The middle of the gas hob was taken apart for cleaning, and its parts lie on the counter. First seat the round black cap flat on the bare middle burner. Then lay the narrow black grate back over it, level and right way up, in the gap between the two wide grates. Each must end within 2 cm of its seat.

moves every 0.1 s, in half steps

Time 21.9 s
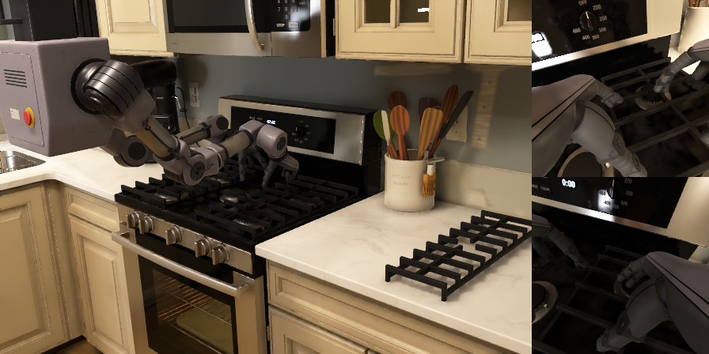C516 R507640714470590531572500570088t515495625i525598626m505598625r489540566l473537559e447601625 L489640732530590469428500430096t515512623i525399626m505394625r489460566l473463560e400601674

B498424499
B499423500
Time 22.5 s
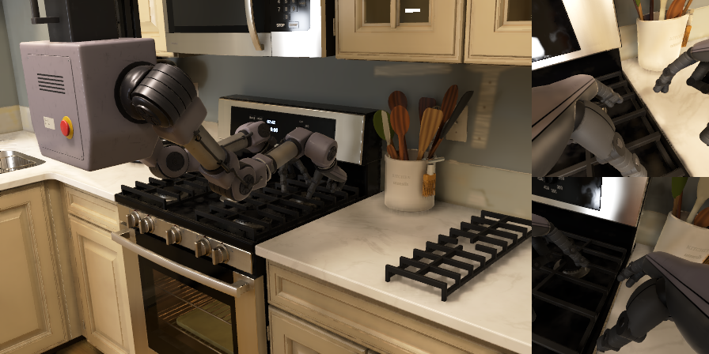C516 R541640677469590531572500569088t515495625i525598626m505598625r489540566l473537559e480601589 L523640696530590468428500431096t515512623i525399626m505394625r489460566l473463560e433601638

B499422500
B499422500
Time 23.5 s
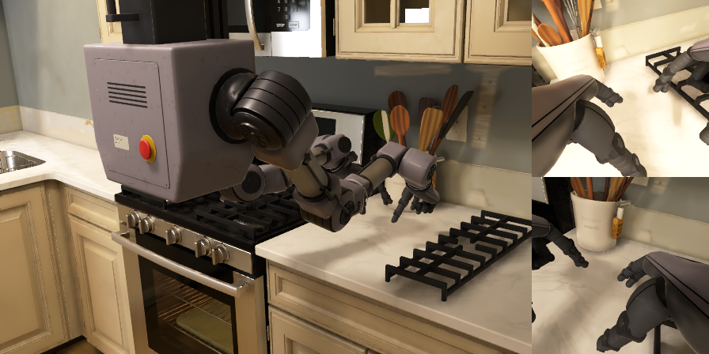C516 R593640621470590532572500569088t515495625i525598626m505598625r489540566l473537559e532601533 L576640640530590468428500431096t515512623i525399626m505394625r489460566l473463560e485601582

B499440500
B499444500
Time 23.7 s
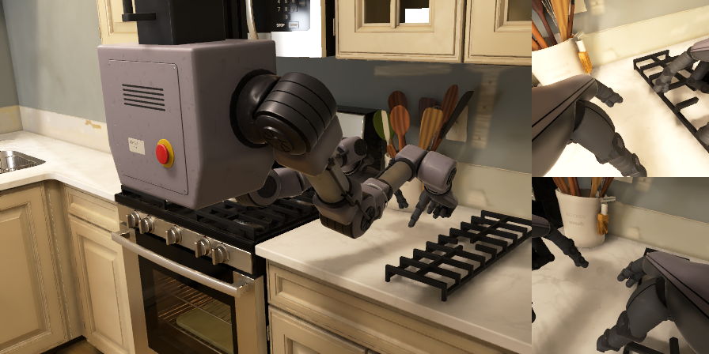C516 R602640612470590531572500569088t515495625i525598626m505598625r489540566l473537559e541601524 L585640630530590468428500431096t515512623i525399626m505394625r489460566l473463560e494601573

R500500500 B499449500
B499452499
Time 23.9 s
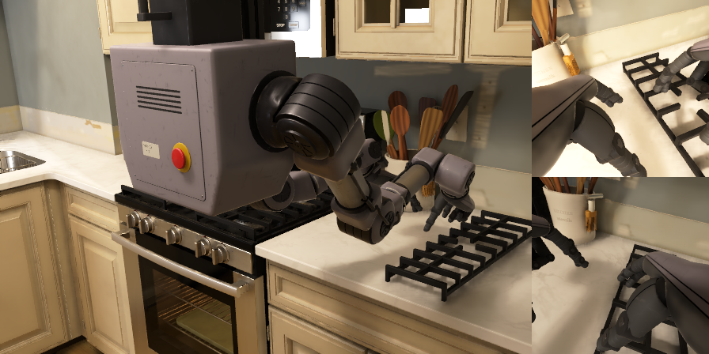C516 R610640604470590532572500569088t515495625i525598626m505598625r489540566l473537559e548601516 L592640622530590468428500431096t515512623i525399626m505394625r489460566l473463560e501601565

B499455500
B499459500
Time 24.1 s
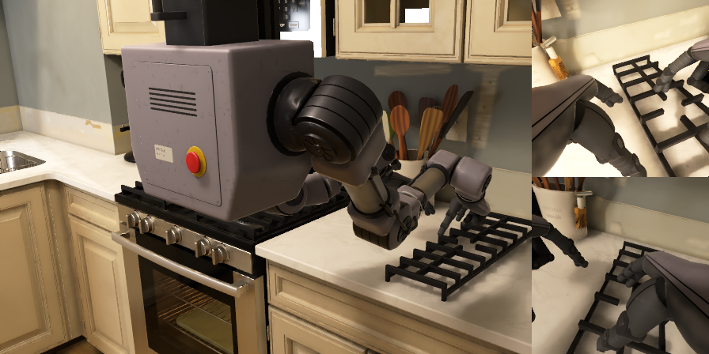C516 R616640596470590531572500569088t515495625i525598626m505598625r489540566l473537559e555601509 L599640615530590468428500431096t515512623i525399626m505394625r489460566l473463560e508601558

B500463500
B500468499
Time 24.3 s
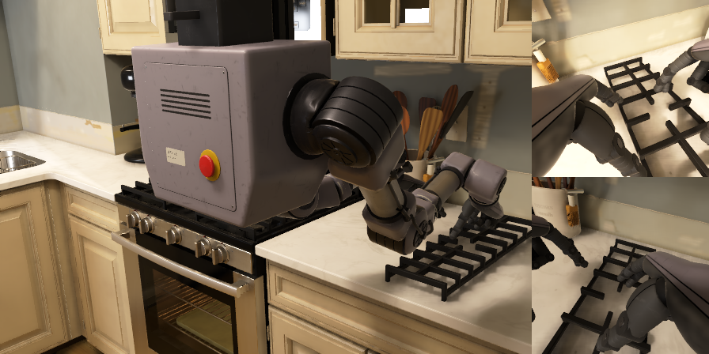C516 R622640591470590531572500569088t515495625i525598626m505598625r489540566l473537559e560601503 L604640609530590468428500431096t515512623i525399626m505394625r489460566l473463560e513601552

B500472500
B499477500
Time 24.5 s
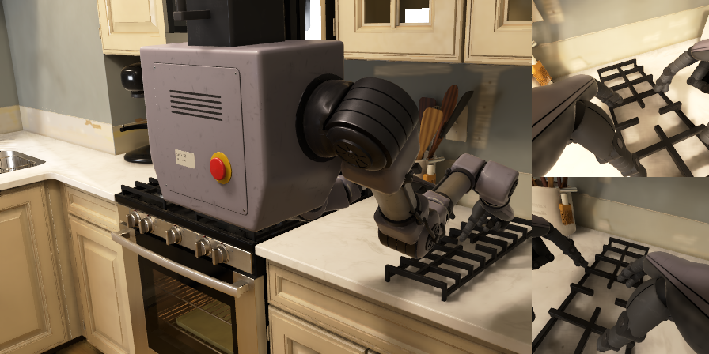C516 R626640586470590532572500569088t515495625i525598626m505598625r489540566l473537559e564601499 L608640605530590468428500431096t515512623i525399626m505394625r489460566l473463560e517601548

B499482500
B500487500
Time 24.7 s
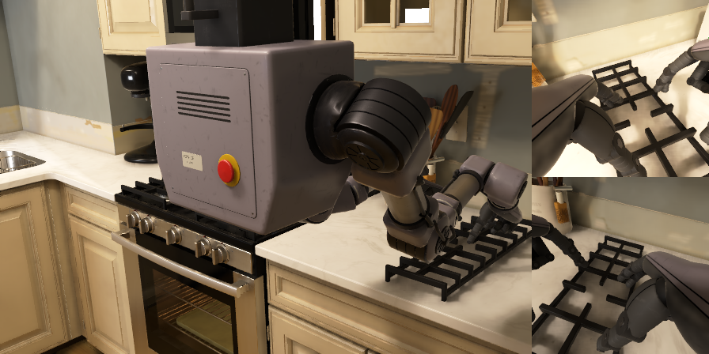C516 R629640583470590532572500569088t515495625i525598626m505598625r489540566l473537559e567601496 L611640602530590468428500431096t515512623i525399626m505394625r489460566l473463560e520601545

B500491500
B500495500
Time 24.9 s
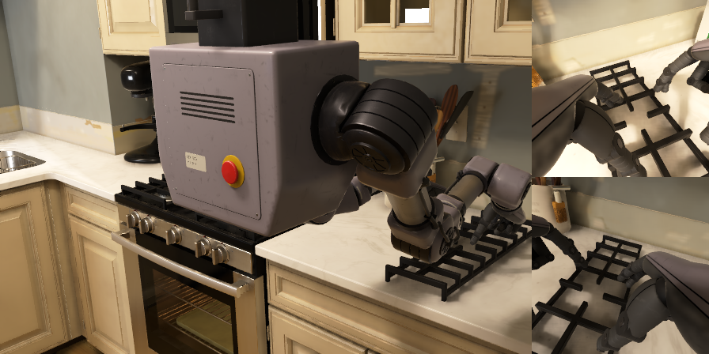C516 R630640582470590532572500569088t515495625i525598626m505598625r489540566l473537559e568601494 L612640601530590468428500431096t515512623i525399626m505394625r489460566l473463560e522601543

hold
hold
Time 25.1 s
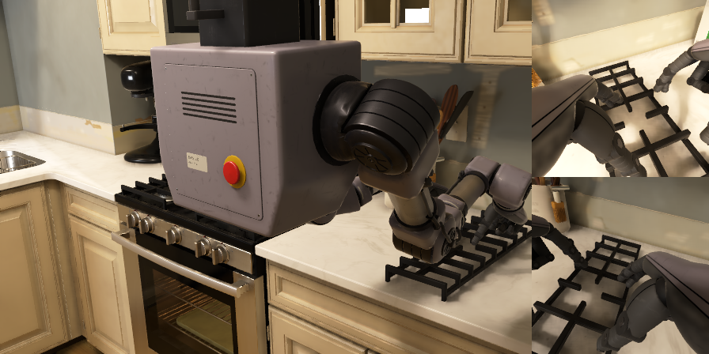C516 R630640581470590532572500569088t515495625i525598626m505598625r489540566l473537559e569601494 L612640600530590468428500431096t515512623i525399626m505394625r489460566l473463560e522601543

hold
hold
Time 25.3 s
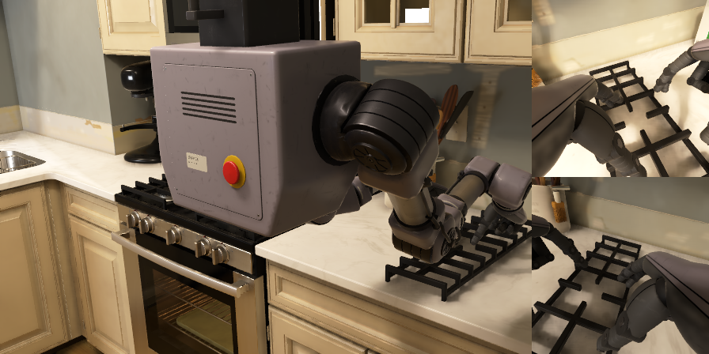C516 R630640582470590532572500569088t515495625i525598626m505598625r489540566l473537559e568601494 L612640600530590468428500431096t515512623i525399626m505394625r489460566l473463560e522601543

hold
R499510506 L498510504t500497501i500500499m500503500
R496520512500498500500t500505501i500498500m500497500 L495520510500498500500t500495501i500502500m500505500
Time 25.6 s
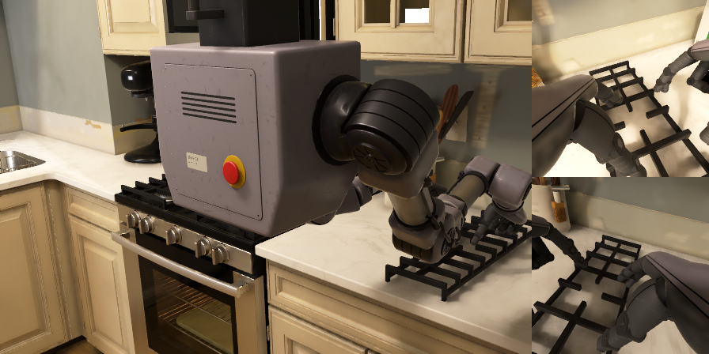C516 R630640582470590532572500569088t515495625i525598626m505598625r489540566l473537559e569601494 L612640600530590468428500431096t515512623i525399626m505394625r489460566l473463560e522601543

R493532516t500501500i500499500m500499500 L492532514500496500500m500505500
R493538516500498500500t500503500i500499500m500498500 L492540514t499496501i500499499m500505500
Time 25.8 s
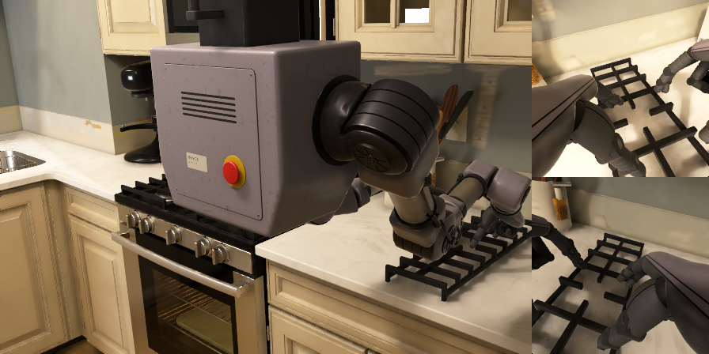C516 R629643584469590531572500570084t515498625i525597626m505596625r489540566l473537559e569600495 L611643602530590469429500430092t516508624i525404627m505398625r489460566l473463560e521601544

R495544510t500498499m500501500 L495544508t499496500i500497498m500505500
R498544504 L498544504i500496498
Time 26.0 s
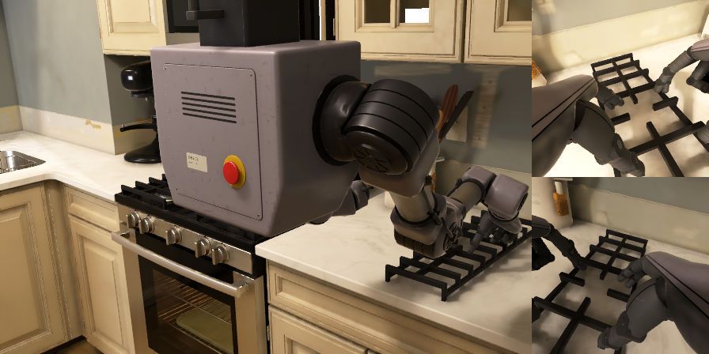C516 R629647585469590531571500570083t515498625i525597626m505596625r489540566l473537559e570599495 L611647603531590469429500430090t515507624i525405627m505400625r489460566l473463560e520601545

R500540500 L500538500t500496501i501493498m500501500
R502530499 L500530500t500486502i500499500m500506500r500500498l500500498
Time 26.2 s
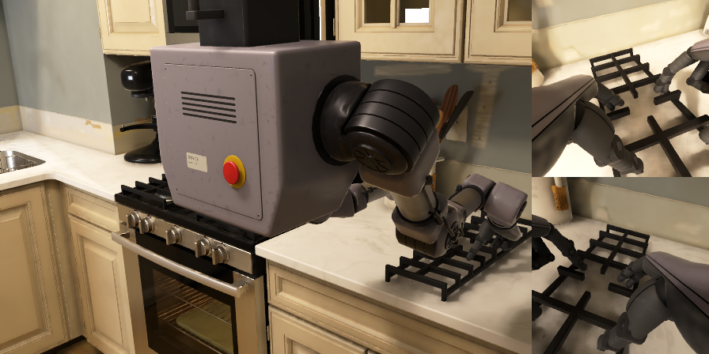C516 R629651585469590531571500570085t515496624i525597626m505597625r489540566l473537559e570599495 L611651603531590469429500430085t515504624i525405627m505403625r489460566l473463560e520601546

R500516500 L500516500t501500500i501494498m500501500r500500499l500500499
Lt500502499i500498498m500499500l500500501
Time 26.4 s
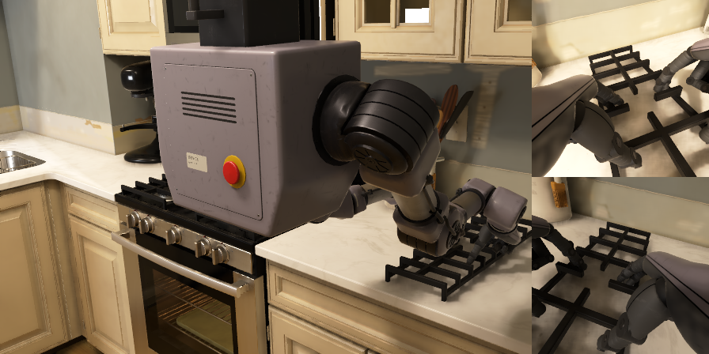C516 R629654585469590531571500570086t515496624i525597626m505597625r489540566l473537559e571598495 L611654603531590469429500430077t515496626i525404627m505406625r489460565l473463558e520601546

Li500497498m500497500r500500501l500500501
R499502498500500500500
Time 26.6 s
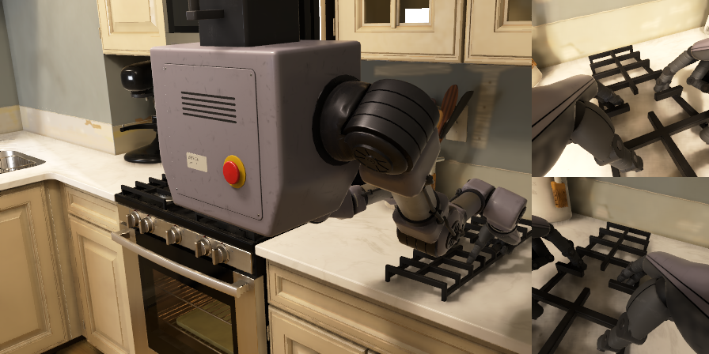C516 R629654585469590531571500570086t515496624i525597626m505597625r489540566l473537559e571599495 L611654603531590469429500430084t515502625i525404627m505403625r489460565l473463560e520601546

Rt500503500i500499500m500498500 Lt500499500i500498498m500501500
Rt500506500i500495500m500495500 Lt500495500i500501498m500505500
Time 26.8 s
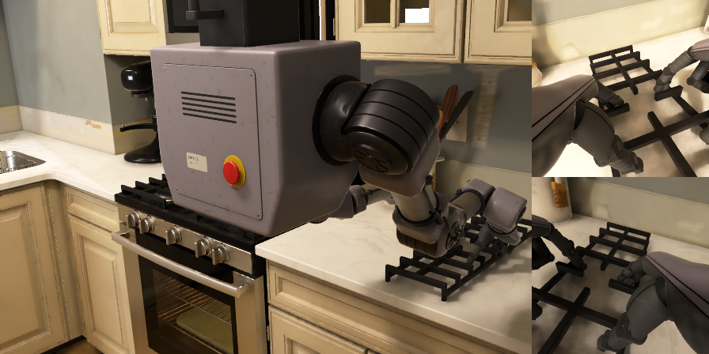C516 R629654585470590531571500570086t515496624i525597626m505597625r489540566l473537559e571599495 L611654603531590469429500430085t515503624i525405627m505403625r489460566l473463560e520601546

Rt500509500i499492500m500491500 Lt500492500i501493498m500508500
Rt500511500i499490500m500488500 Lt500490500m500511500
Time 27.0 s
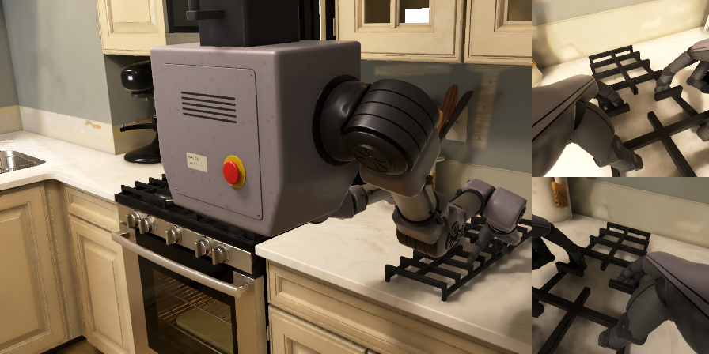C516 R629654585470590531571500570080t515500624i525594626m505596625r489540566l473537559e571599495 L611654603531590469429500430080t515500625i525405626m505406625r489460566l473463559e520601546

Rt500511500i499490500m500488500 Lt500489500m500511500
Rt500511500i500500499m500488500 Lt500489500m500511500
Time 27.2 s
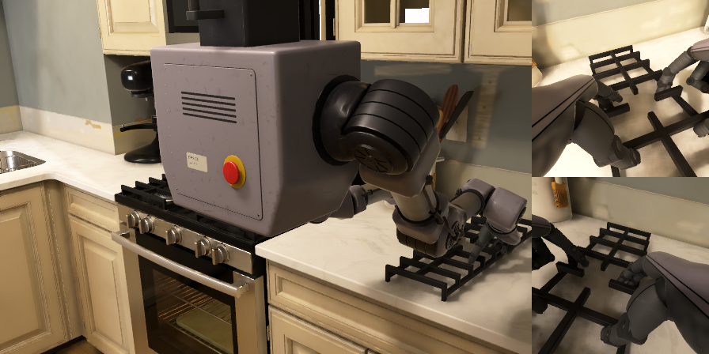C516 R629654585469590531571500570068t515506624i524588626m505588625r489540566l473537559e571599495 L611654603531590469429500430075t515494624i526397625m505412625r489460566l473463559e520601546

Rt500507500i500498500m500498500 Li500507502m500504499r500500499l500500499
Rt501520499i499491500m500493499r500501498l500501498 Lt501477498i499513503m500510498r500500497l500500497
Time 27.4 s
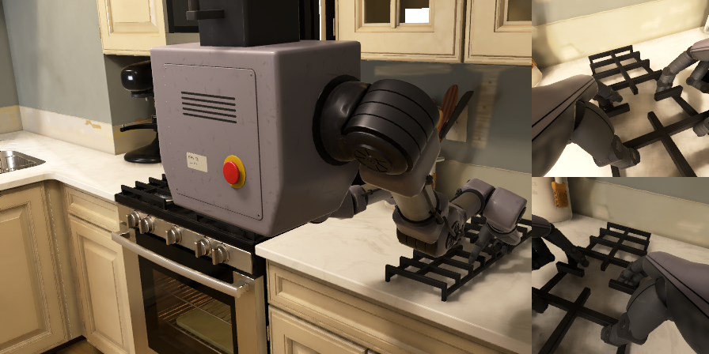C516 R629654585469590531571500570067t515506624i524589625m505588626r489540566l473537559e571599495 L611654603531590469429500430074t515494625i526398625m505413626r489460566l473462559e520601546

Rt502532496i499483500m500487498r500500497l500500497 Lt502466495i499518503m500515497
Rt502534494i499482499m500484497 Lt502468495i499514502m500516497r500500497
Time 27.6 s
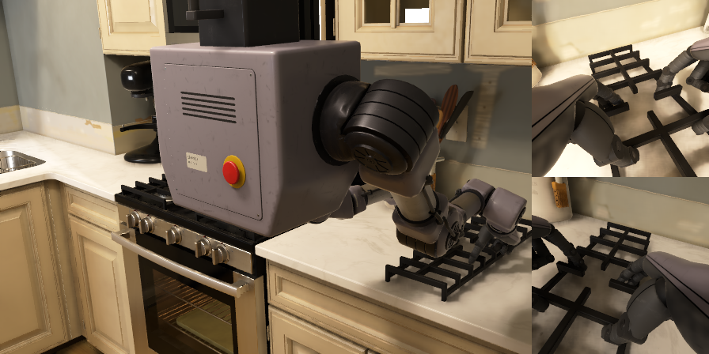C516 R629654585469590531571500570066t515508624i524589625m505588625r489540565l473538558e571599495 L610654603530590469429500430068t515492625i525406628m505412625r489460564l473462558e520601546

R502500499t503534494i498480499m500482497r500500497l500500498 Lt502467494i499511500m500520496r500500497l500500498
R503492501r500500497l500500498 L502488503l500500498
